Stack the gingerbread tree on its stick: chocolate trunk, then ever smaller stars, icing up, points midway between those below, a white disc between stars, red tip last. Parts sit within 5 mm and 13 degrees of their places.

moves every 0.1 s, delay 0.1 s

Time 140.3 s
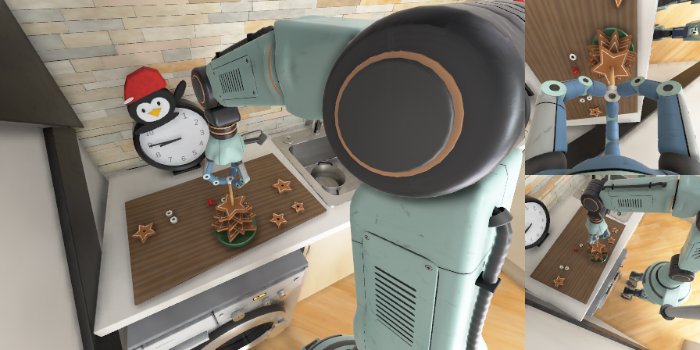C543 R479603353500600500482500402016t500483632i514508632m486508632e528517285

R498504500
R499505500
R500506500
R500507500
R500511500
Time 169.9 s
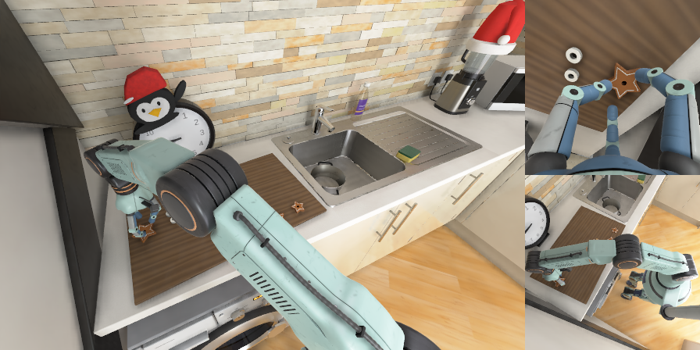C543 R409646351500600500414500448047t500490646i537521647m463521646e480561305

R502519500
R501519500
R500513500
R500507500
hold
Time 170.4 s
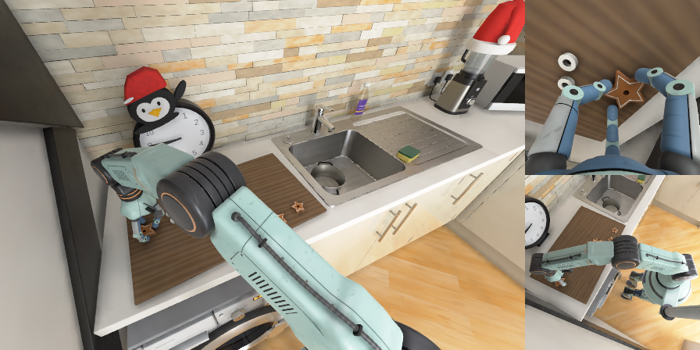C543 R409653351500600500415500448047t500490646i537521647m463521646e479563306

R500500500
hold
Ri491495500m509495500
Ri493496502m507496502
Ri492496502m507496502
Ri492495501m508496501
Ri490494499m509494499
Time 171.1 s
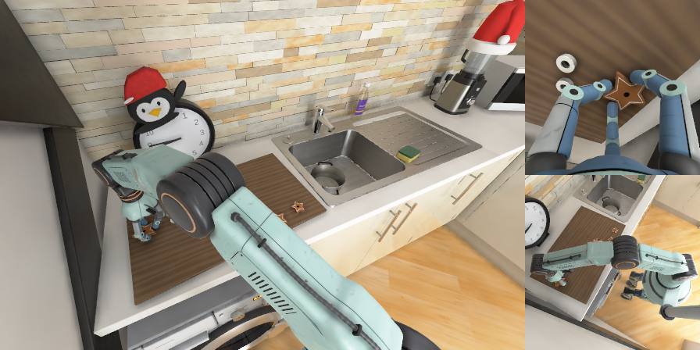C543 R409653351500600500414500448037t500490646i530517648m470518648e479563306

Ri489494499m510494499
Ri489494498m510494499
Ri489496498m511496499
hold
Rm511498497
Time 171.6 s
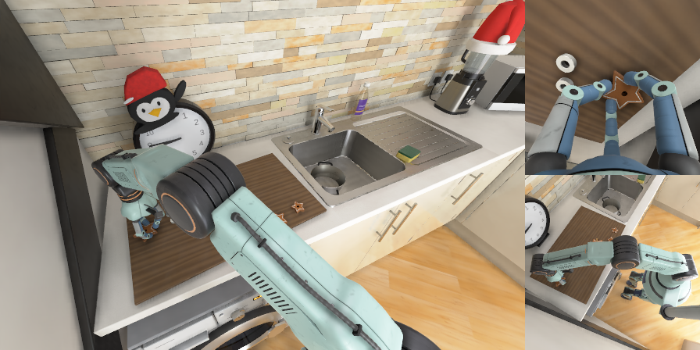C543 R409653351500600500414500448028t500490646i525512649m474512649e479563306

Ri489498497m510498497
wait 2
R501496500
R501490500
R505479501500498500500
R511470501500496500500
R523466503500491500500
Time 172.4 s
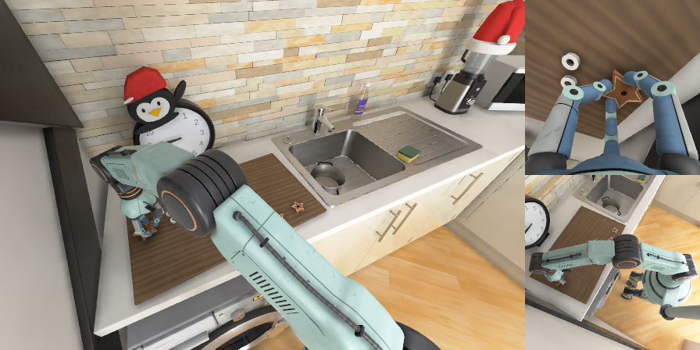C543 R411647351500600500416500446028t500490646i525512649m474512649e482558305

R533466504500487500500
R538465505500485500500
R538466504499485500500
R538466504499484500500
R539466505500484500500
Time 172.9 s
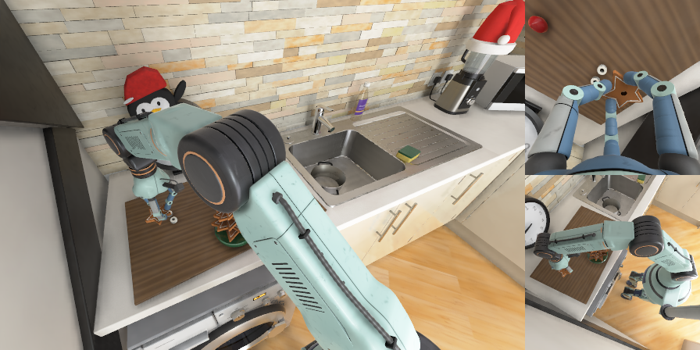C543 R427630354499600500429500429028t500490646i525512649m474512649e494542303

R539465505500485499500
R538466504500485499500
R537466505500485500500
R537466505500485500500
R538466505500484499500
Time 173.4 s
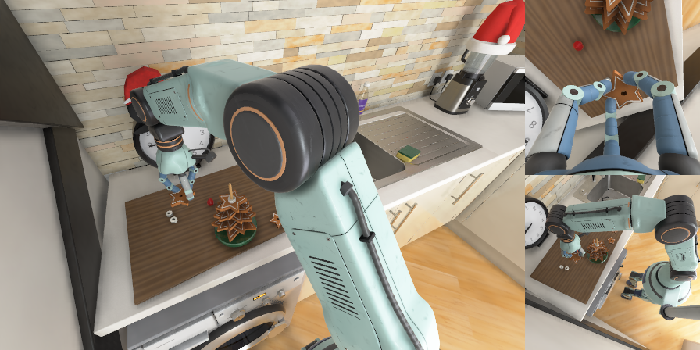C543 R450609357499600500455500411028t500490646i525512649m474512649e513527296

R539468504499484499500
R541474505499485499500
R542482505500485500500
R536490505500487500500
R527497503500491499500
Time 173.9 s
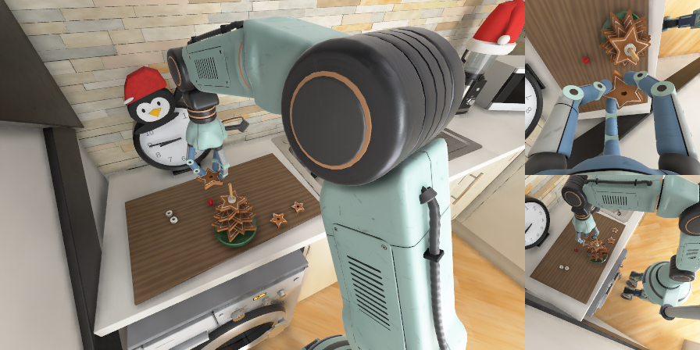C543 R470596359499600500480500402028t500490646i525512649m474512649e523521291

R514501502500496499500
hold
hold
hold
R503506496
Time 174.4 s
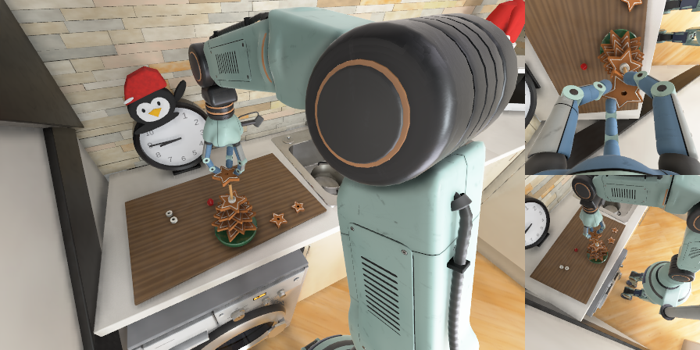C543 R477595360500600500489500401027t500490646i525512649m474512649e526519289

R506512493500501500500
R505511495
R502508498500501500500
R500508500
R499508500
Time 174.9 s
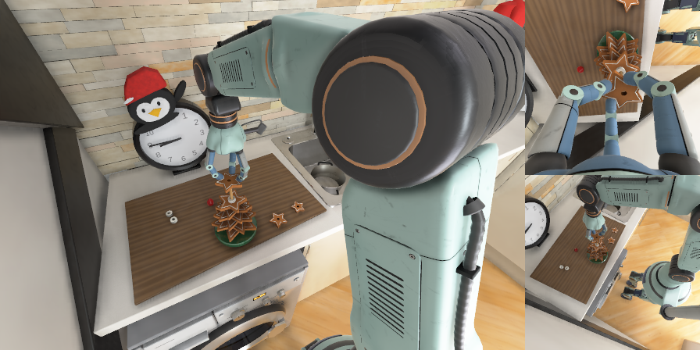C543 R479600358500600500487500401027t500490646i525512649m474512649e527518288

R500512500
R500518500
R500524500
R500525500
R500520500
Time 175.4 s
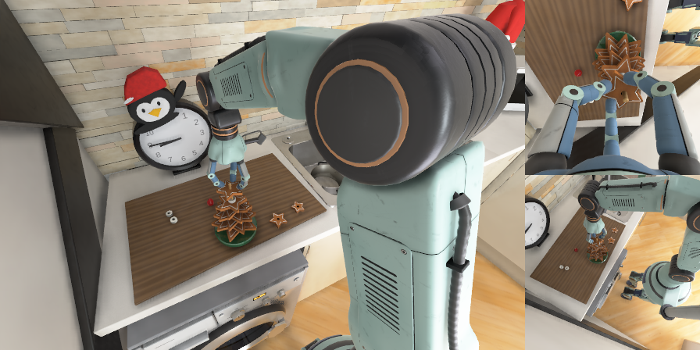C543 R479608358500600500487500401027t500490646i525512649m474512649e526519290

R500513500
R500506500
hold
hold
Rt500490499i510506500m490506500
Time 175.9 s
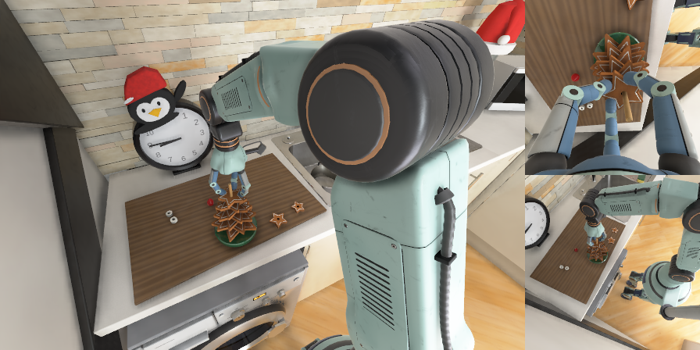C543 R479615358500600500487500401027t500490646i525512649m474512649e525520291

hold
Rt500489500
Rt500492501i508505499m493505499
Ri502503498m498502498
Ri500502498m501502498
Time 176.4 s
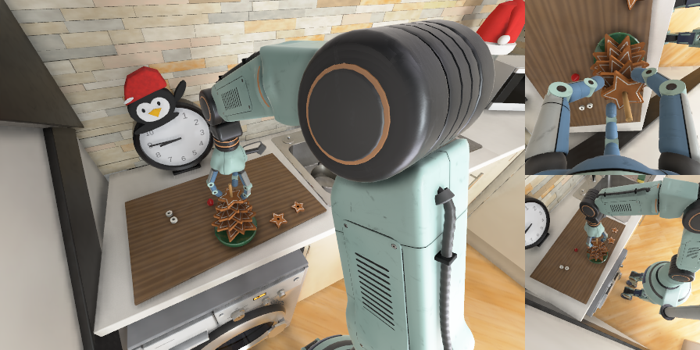C543 R479615358500600500487500401053t500476647i536519648m464519648e525520291

hold
hold
hold
R500489500t500491495i493497486m507496486
R500478500t500493490
R498467500t500494487i494497488m506497488
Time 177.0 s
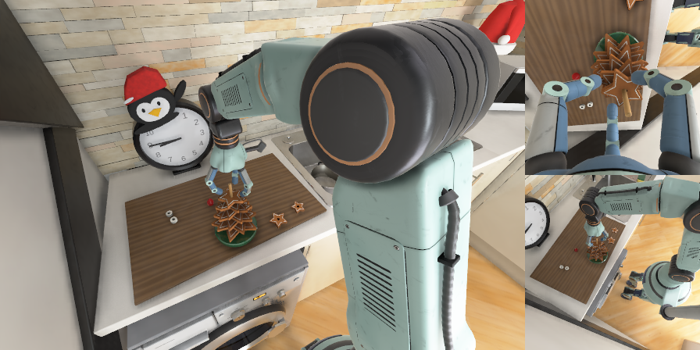C543 R479610358500600500487500401047t500470642i528516637m472516638e526519290

R493462500t500500490i493496495m507496495
R480465501500503500500t500503495i498498499m502499499
R468477501500505500500t500504498i495497499m505497499
R463503502500506500500t500506500
R465527502500506500500t500498502i494497497m507496497
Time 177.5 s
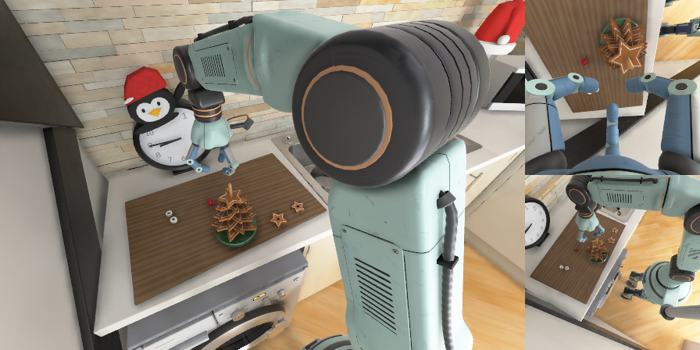C543 R469596359500600500482500402038t500472633i523513633m477513633e524520290

R467538501500505500500t500497501i498499500m502499500
R468539501500505500500t500503498i497498499m503498499
R468539501500505500500t500511495i493496496m507496496
R467540501500506501500t500504498i498499499m501499499
R469539502500506501500t500500501i503502502m497502502
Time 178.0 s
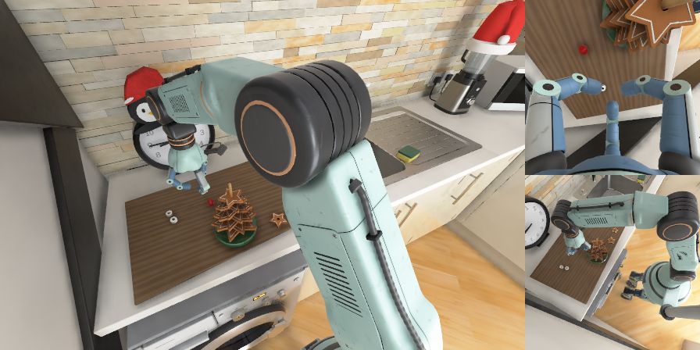C543 R451616359501600500472500404023t500478631i517510630m484509630e511529298

R469539501500505501500i505503503m495503503
R468539501501505500500
R468539501501505500500
R468539502500505501500
R470536501500505501500
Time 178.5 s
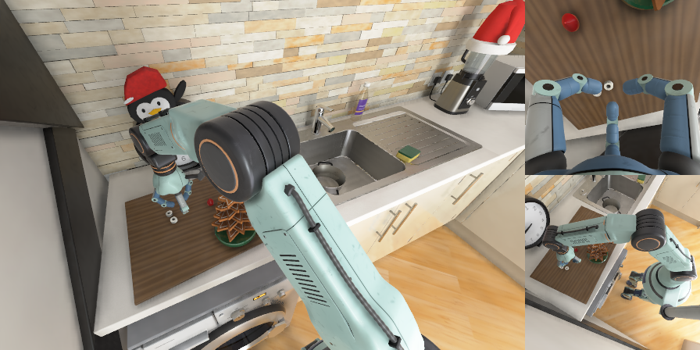C543 R434638359501600500463500407031t500476633i521512632m480512632e497542306

R476530501500504501500
R483522501501503501500
R491511500
R497503500500501500500
hold
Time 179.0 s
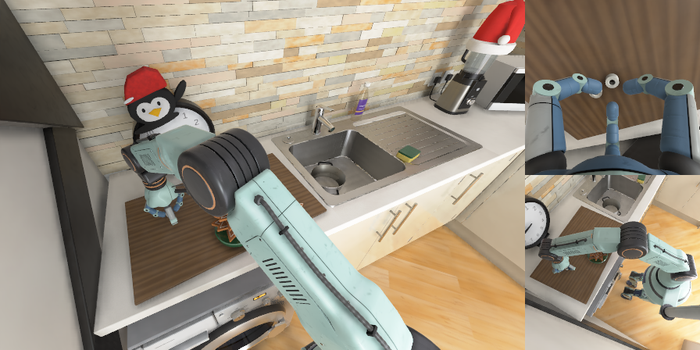C543 R424650360500600500457500410031t500476633i521512632m480512632e487555309

hold
R501509500
R502519500
R501519501
R500514501
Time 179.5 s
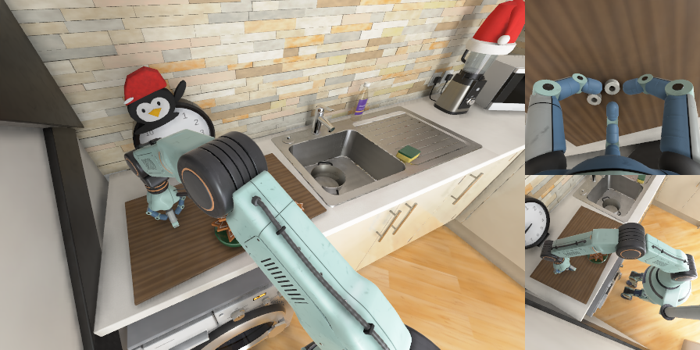C543 R424655360500600500457500410031t500476633i521512632m480512632e487556310

R500508500
hold
hold
hold
Rt500507500i496498500m504498500
hold
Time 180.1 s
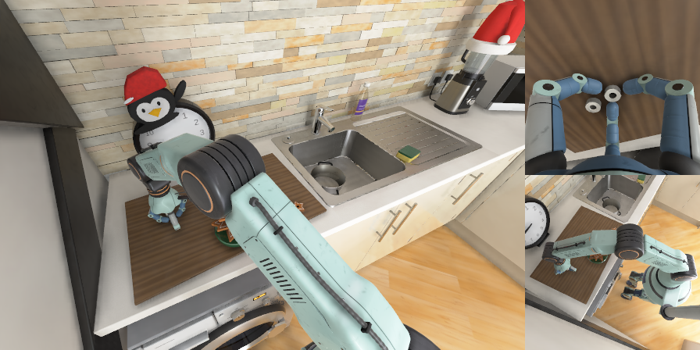C543 R424657360500600500457500410030t500477633i520512632m480511632e486558311

Ri496498500m504498500
Rt500504500i496498500m504498500
Rt500503500i496498500m504498500
Rt500503500i496498500m504497500
Rt500500499i499499499m501499499
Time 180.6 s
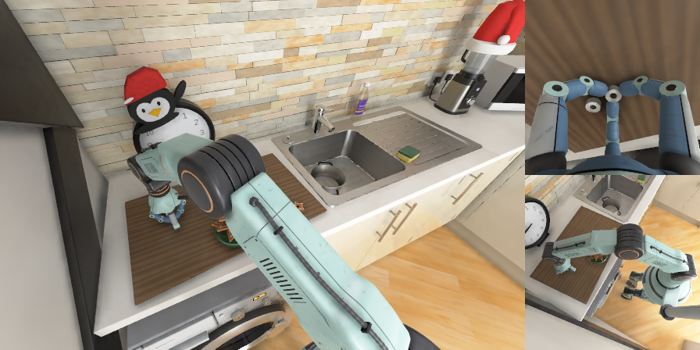C543 R424657360500600500457500410018t500484633i515509633m485509633e486558311

Rt500501498i497498497m504498497
hold
Rt500503498i496498498m505498497
hold
Rm504498498
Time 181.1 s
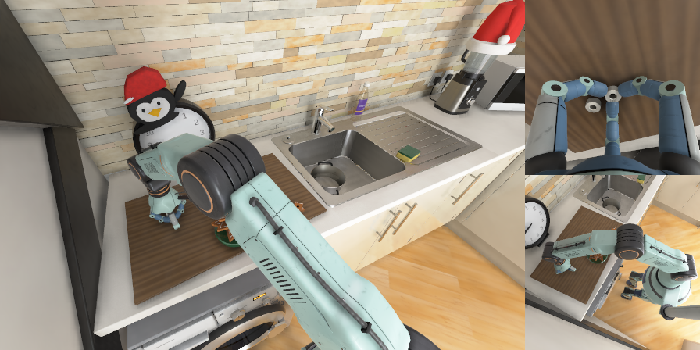C543 R424657360500600500457500410017t500484632i515508632m486508632e486558311

hold
hold
R500497500
R500493500
R502485500
R506475499500499500500
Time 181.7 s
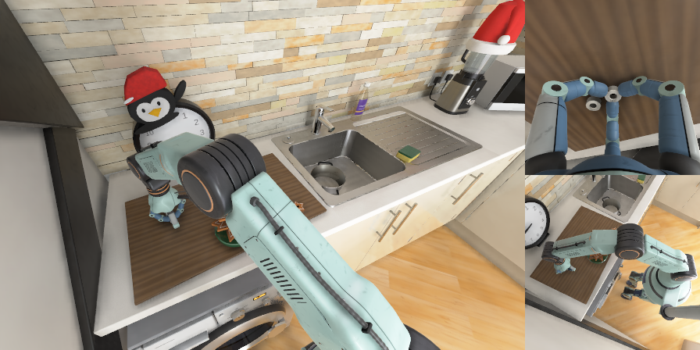C543 R424655360500600500457500410017t500484632i515508632m486508632e487556310

R515468498500497500500
R526465497500496500500
R533463495500496500500
R534464495500495500500
R534464495500495500500
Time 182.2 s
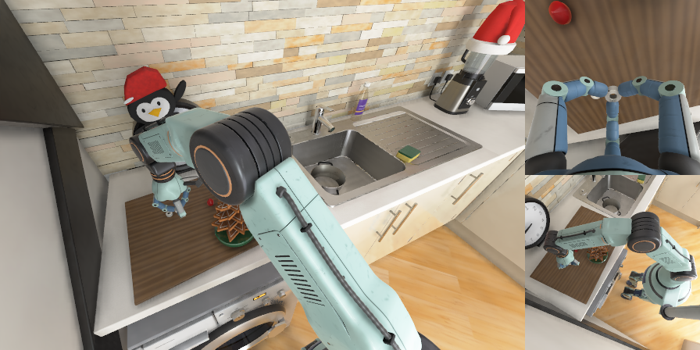C543 R436637358499600500463500407017t500484632i515508632m486508632e499539304

R534464495499495499500
R535463495499495499500
R534464496500495499500
R535464496500495500500
R534464495499495500500
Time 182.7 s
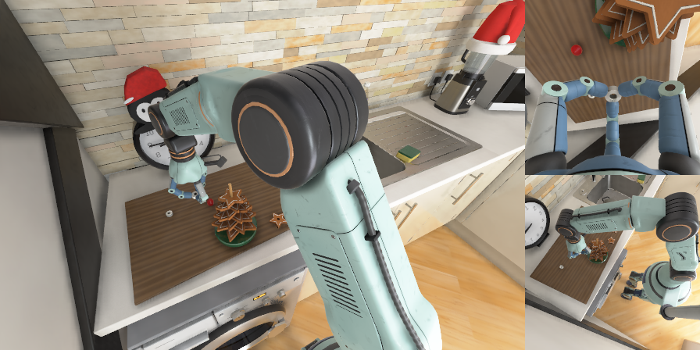C543 R453619356499600501471500404017t500484632i515508632m486508632e512528297

R535467495499495499500
R538473495500494499500
R536481496500495499500
R530491496500497499500
R519498497500498499500
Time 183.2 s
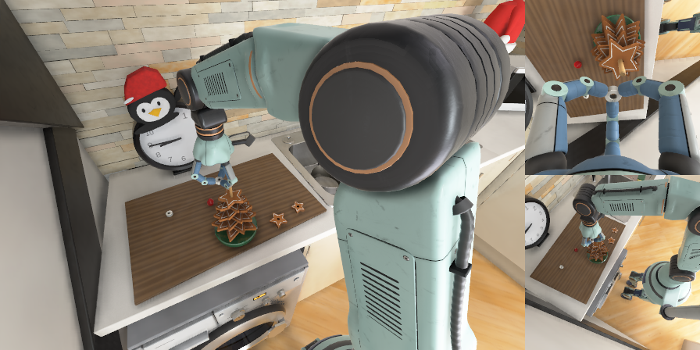C543 R473603354499600500480500402017t500484632i515508632m486508632e525518287

R509500499
hold
hold
hold
R500502500
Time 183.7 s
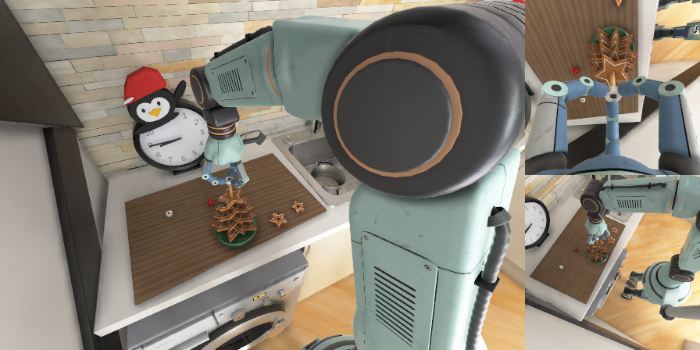C543 R478603353500600500482500402017t500484632i515508632m486508632e528517285

R499503501
R499504501
R500505500
R501506500
R500507500
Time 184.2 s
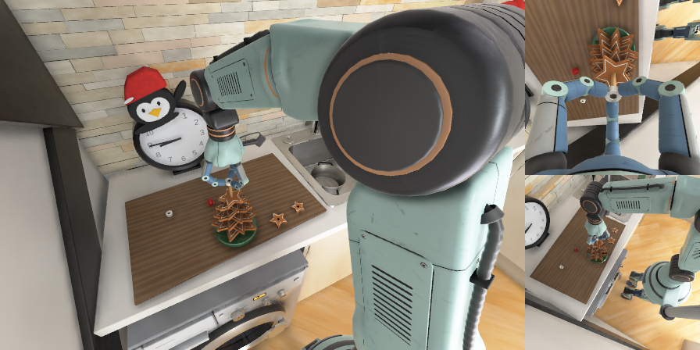C543 R478605353500600500482500402017t500484632i515508632m486508632e528517285

R500511500t500502500i496498498m504497498
R500515500
R500519500
R500521500
R500518500
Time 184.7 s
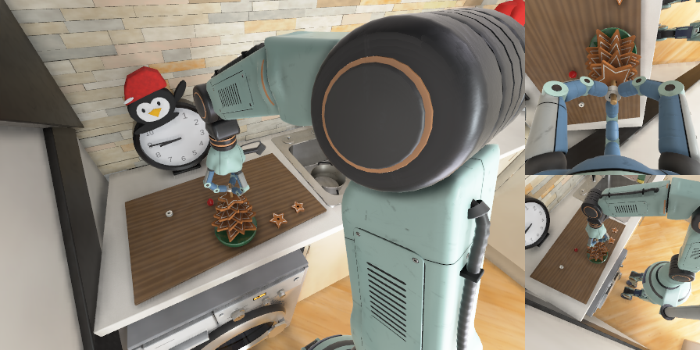C543 R478613353500600500482500402017t500484633i515508632m485508632e526519288

R500512500
R500505500
hold
R500501500
hold
Ri497498498m503498498
Rt500501500i499499500m501499500
Rt500499500i501501500m499501500
Rt500496500i503502500m497502500
Rt500494500i505503500m496503500
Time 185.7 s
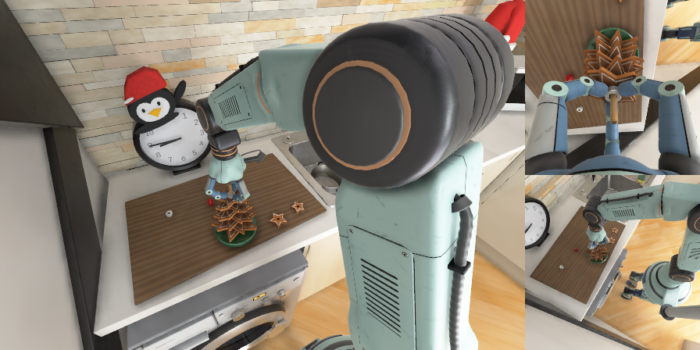C543 R478617353500600500482500402018t500484633i515509632m484508633e525519289

Rt500482501i514508501m486508500
Rt500481501i511506501m485509500
Rt500482501i509505501m485509500
Rt500494500i505503500
Rt500503499
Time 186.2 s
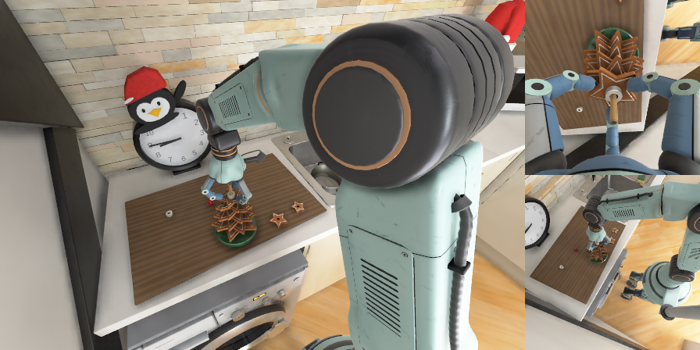C543 R478617353500600500482500402050t500464634i526515632m471516632e525519289

R500499500t500506499m498502500
R500493500m501500500
R500485500i500500501m504498501
R500476500i499499500m505497500
R500471500i498499500
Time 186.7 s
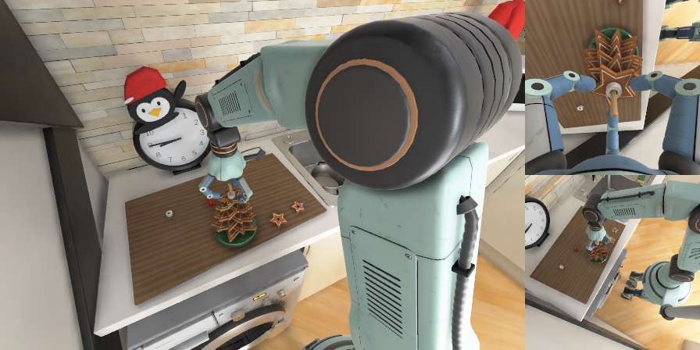C543 R478614353500600500482500402053t500467633i529517633m468519632e526518288

R500474500t500500501m503498500
R500480500
R500489500
Rt500501499
hold
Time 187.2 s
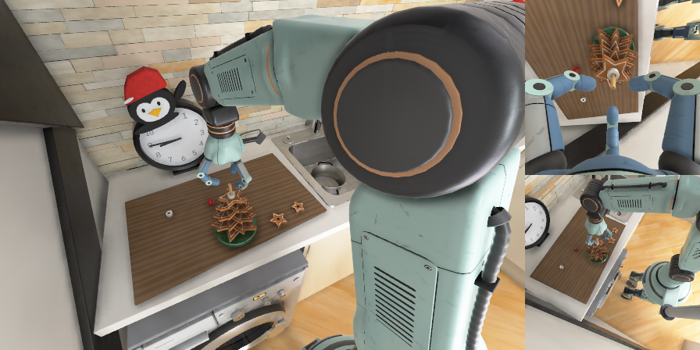C543 R478602353500600501482501402048t500467633i528516633m472516632e528517285

hold
R504491501500505500500t500498502i502501502m498501502
R512482503500510500500
R528484505500514500500m499501502
R542493508500517500500
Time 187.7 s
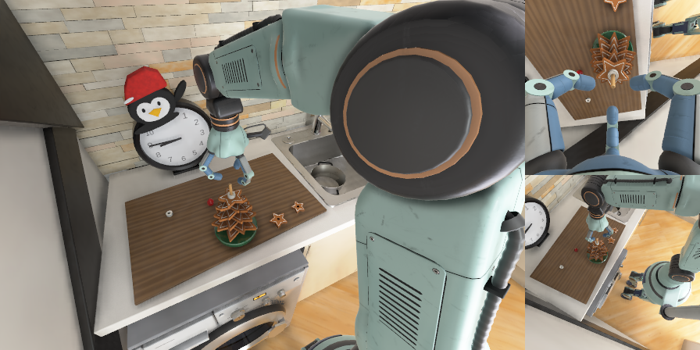C543 R484597355500600500469500405051t500466634i529517634m471517634e531516283

R548500509499518500500
R547504509499518500500
R542511508500518500500
R535518507501518499500
R526527505500518499500
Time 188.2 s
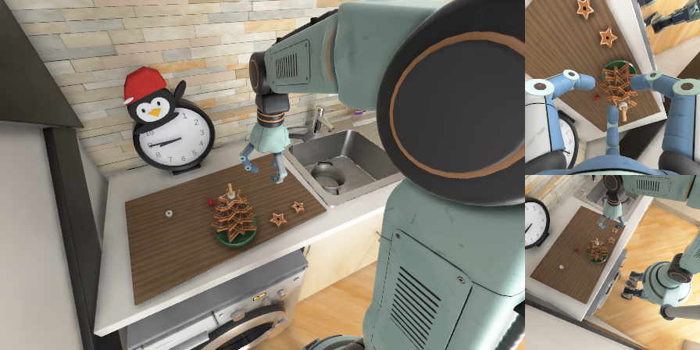C543 R506600359499600500442499419051t500466635i529517635m471517635e536514280

R517536504500518499500
R509545502500518499500
R503549501500518499500
R501552500500518500500
R500552500500518500500
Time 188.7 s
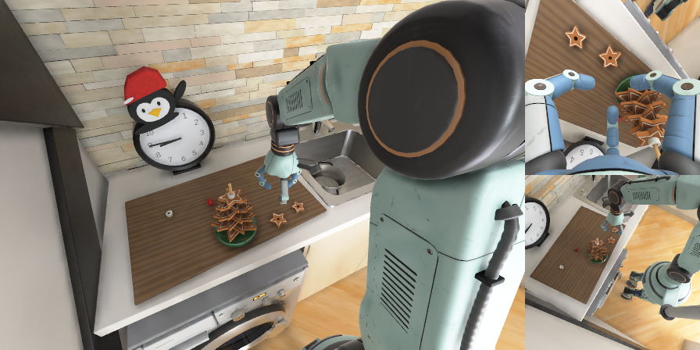C543 R513625361500600499416499446051t500466635i529517635m471517635e534517289

R500551500501518499500
R500550500501517499500
R500541500500514500500
R500529500500510500500
R500515500501505500500
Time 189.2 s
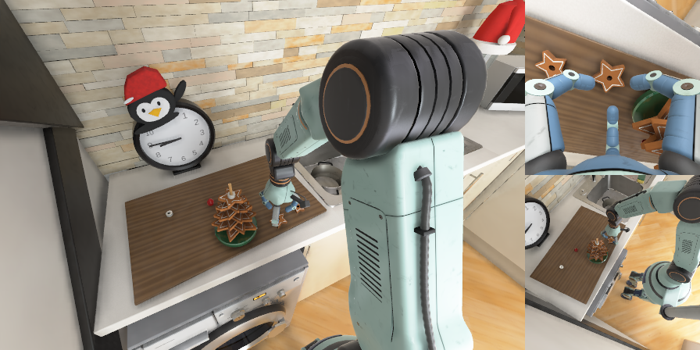C543 R513648360500600499405500470051t500466635i529517635m471517635e531523300

hold
hold
hold
R500509501
R500517501
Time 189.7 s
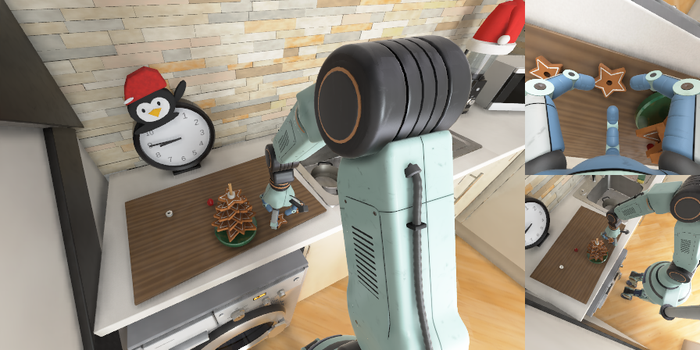C543 R513650361500600500404500472051t500466635i529517635m471517635e530524302

R500518501
R500513501
R500508500
hold
hold
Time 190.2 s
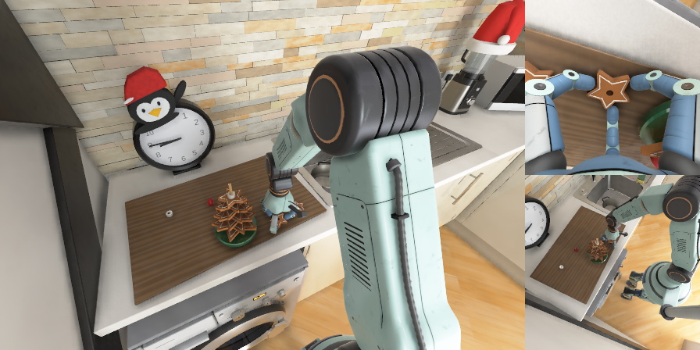C543 R513657361500600500404500472051t500466634i530517634m471517634e529527307

Rt500506498i495498498m504497498
hold
hold
Ri495497500m505497500
Rt500496501i496497500m501500500
Rt500497501i499499499m501499499
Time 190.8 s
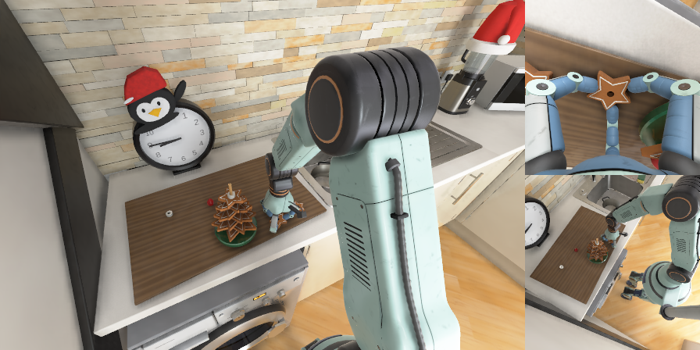C543 R513657361500600500404500472042t500471633i525515633m474515633e529528307

Rt500501500i498499498m503498498
Ri496498497m505497497
Rt500504498i495497498m506497498
Rt500505497i495496498m506496498
Rm504497499
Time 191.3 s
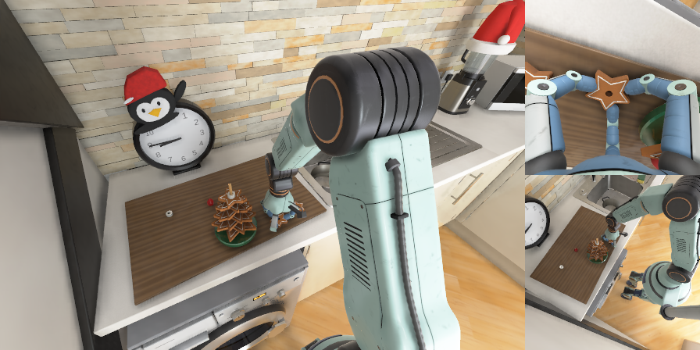C543 R513657361500600500404500472037t500470633i521513631m479513631e529528307

Rt500506498i497497499m503496499
Rt500505498
Ri498496499
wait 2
Rm501495499
hold
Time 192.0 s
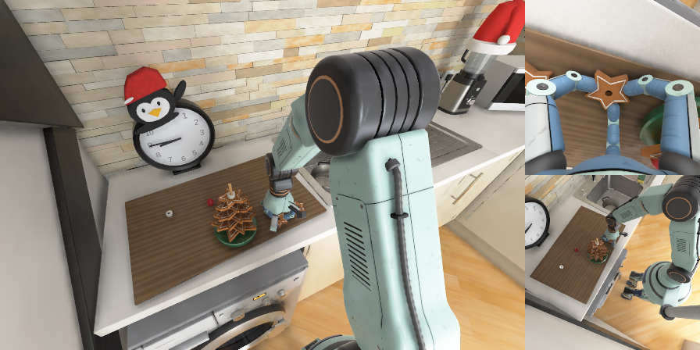C543 R513657361500600500404500472035t500470633i520513631m480513631e529528307

R500497500
R500492500
R500485500500501500500
R499477499500504500500
R497473499500508500500
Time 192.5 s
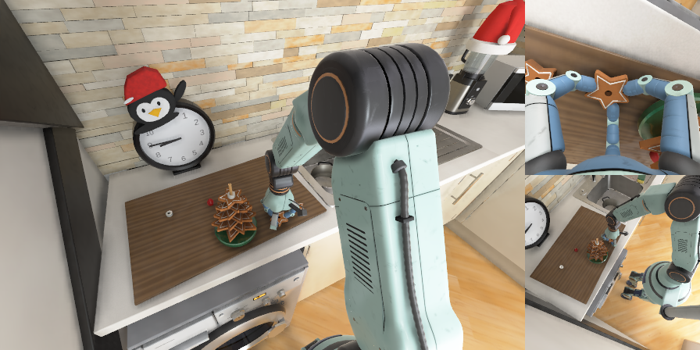C543 R513653361500600500404500474035t500469633i519512631m480513632e530525303

R495474499499513500500
R494477499499517500500i499495499m501495499
R494478499500518500500
R494477499500518500500
R494477499500518500500
